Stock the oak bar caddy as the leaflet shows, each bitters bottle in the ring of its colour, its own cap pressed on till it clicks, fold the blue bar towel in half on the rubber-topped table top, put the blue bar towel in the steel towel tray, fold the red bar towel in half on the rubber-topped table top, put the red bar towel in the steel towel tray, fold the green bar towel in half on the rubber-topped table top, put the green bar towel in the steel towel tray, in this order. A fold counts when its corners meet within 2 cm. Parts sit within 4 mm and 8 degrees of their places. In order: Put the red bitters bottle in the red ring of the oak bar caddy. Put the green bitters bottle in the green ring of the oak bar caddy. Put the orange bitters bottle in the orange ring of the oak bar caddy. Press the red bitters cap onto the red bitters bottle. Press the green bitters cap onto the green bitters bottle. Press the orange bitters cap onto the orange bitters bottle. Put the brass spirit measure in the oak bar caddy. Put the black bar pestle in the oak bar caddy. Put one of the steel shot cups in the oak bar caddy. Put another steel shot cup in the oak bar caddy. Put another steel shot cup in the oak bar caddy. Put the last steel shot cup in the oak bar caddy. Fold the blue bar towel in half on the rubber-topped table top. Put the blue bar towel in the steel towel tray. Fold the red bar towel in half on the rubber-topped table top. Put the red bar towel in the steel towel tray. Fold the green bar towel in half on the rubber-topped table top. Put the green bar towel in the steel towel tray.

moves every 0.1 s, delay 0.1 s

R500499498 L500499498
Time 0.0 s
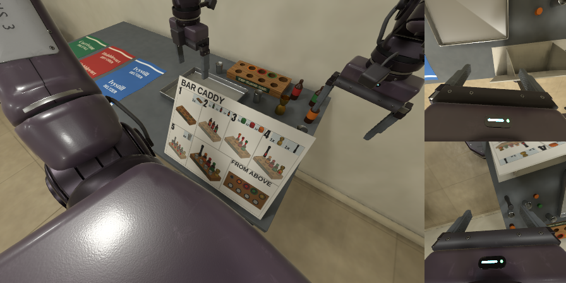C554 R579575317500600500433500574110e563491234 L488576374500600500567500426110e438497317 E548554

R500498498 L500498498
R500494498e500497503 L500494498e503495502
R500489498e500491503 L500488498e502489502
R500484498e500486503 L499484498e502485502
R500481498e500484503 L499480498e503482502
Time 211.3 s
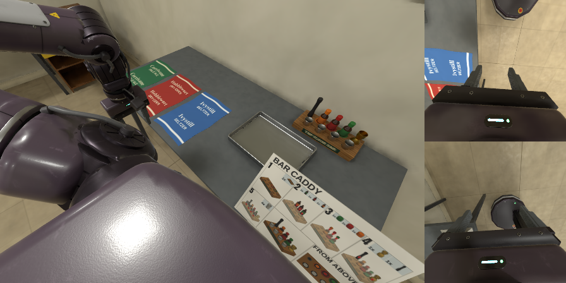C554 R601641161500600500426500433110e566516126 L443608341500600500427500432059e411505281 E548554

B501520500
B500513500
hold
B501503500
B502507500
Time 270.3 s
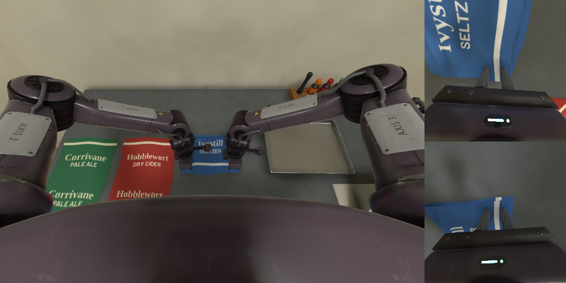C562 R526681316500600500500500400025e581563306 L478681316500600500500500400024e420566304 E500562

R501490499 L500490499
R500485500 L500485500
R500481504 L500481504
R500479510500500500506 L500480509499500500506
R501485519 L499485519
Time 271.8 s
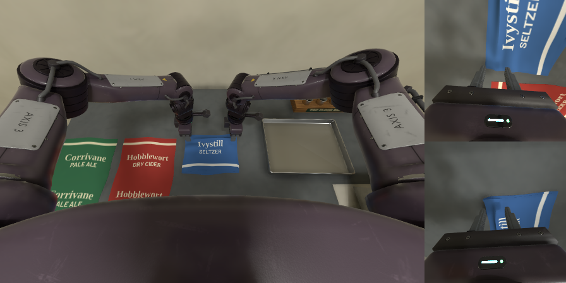C562 R527671348500600499500499400046e573557309 L477672348500600499500499400042e429560308 E500562

R500500505 L500500505501500500503
R500499501
hold
L500499499
hold
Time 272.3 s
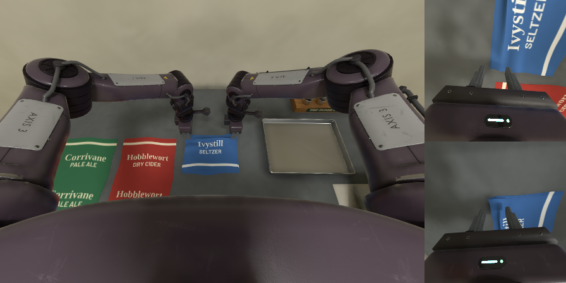C562 R527672350501600499500499400046e572558309 L477672350500600500500500400045e431561308 E500562

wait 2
R500500500 L500500499
R500502500 L500502499
R500505499 L499505500
R500508500 L499508500
R500510501 L500510501
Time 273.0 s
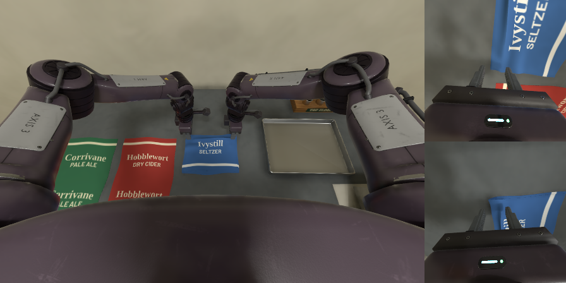C562 R527673351500600499500499400046e571559309 L477674351500600500500500400045e431562308 E500562

R500512501e489508499 L500511501
R499511501e488507499 L499511501
R499508501 L499509500
R500505499 L500505500500499499500
R501503499 L500503499
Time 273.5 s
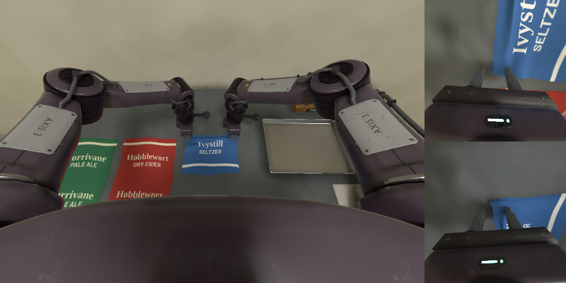C562 R527680352500600499500499400046e567563309 L476680352500600500500500400045e434566308 E500562

hold
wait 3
R500500499 L500500499
R500501499 L500501499
R500501498 L500501499
R500501498 L500501499
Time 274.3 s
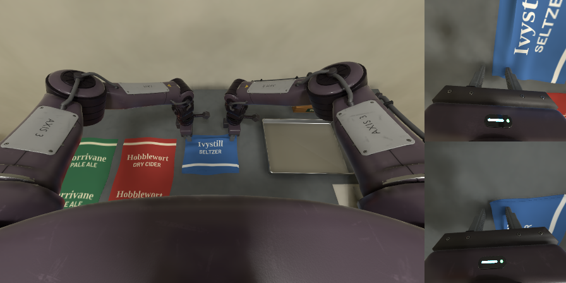C562 R527681352500600499500499400046e566564309 L476681352501600499501499400045e435567308 E500562

R500502498 L500502498
R501502499 L500502498
R501501498 L500502498
R500501496 L500502496
R500502495 L500502494
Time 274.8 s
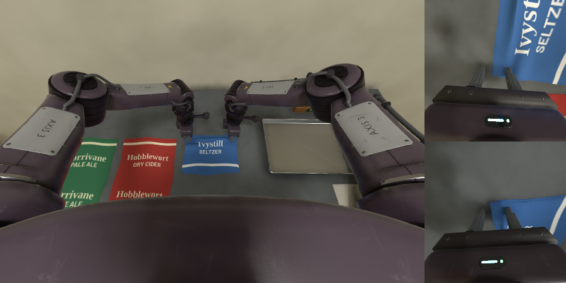C562 R527682352500600499500499400045e566565309 L476682352501600500501500400045e435568308 E500562

R500501494 L500502493
R501501493 L500502493
R501502493 L500502493
R501502493 L500501492
R500501493 L499501492
